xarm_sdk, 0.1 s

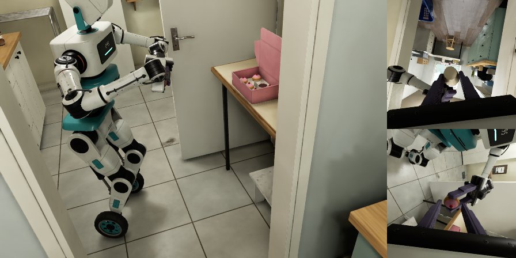R 451 -203 1086, -14 82 -56, 7 57 82, 58. L 444 -179 1072, 29 -93 -23, 88 36 -32, 43. Base. Camera 802 -1443 1679, -16 82 -56, 99 13 -9
right.set_servo_cartesian([451.1, -202.7, 1086.4, 124.4, -8.2, -175.5])
right.set_gripper_position(386)
left.set_servo_cartesian([444.2, -179.2, 1071.8, -125.7, 66.4, 164.0])
left.set_gripper_position(288)
base.move(0.0, 0.0, 0.0)

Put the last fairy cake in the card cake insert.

right.set_servo_cartesian([449.6, -192.0, 1078.4, 124.4, -8.2, -175.5])
left.set_servo_cartesian([444.2, -179.1, 1071.9, -125.6, 66.4, 164.1])
left.set_gripper_position(282)
base.move(0.2, 0.0, 0.0)
